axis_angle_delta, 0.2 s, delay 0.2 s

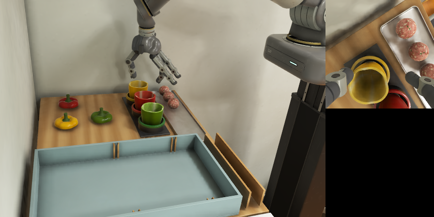R 505 -327 115, -6 -9 -99, -82 57 0, 84, tips 0 -55 176, 30 124 158, 0 53 178, -30 125 157. Camera 835 862 596, -29 -84 -45, -95 29 7

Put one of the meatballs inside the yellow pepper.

position: -7.4 -2.8 -1.0; rotation: -0.80 0.60 0.00 7.2; gripper: 5.8; thumb: 0.0 1.0 -0.1; index: 0.0 0.0 0.0; middle: 0.0 -1.3 -0.1; ring: 0.0 0.0 0.0
